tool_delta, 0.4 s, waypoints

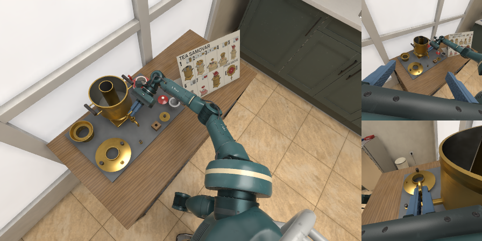R -171 800 386, -58 41 -70, -77 0 64, 5. L -162 399 -142, -15 48 87, 99 12 10, 110. Base. Camera 971, 7 91 41, 100 -8 0

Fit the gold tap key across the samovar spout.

R482500508500500500495 L500500500
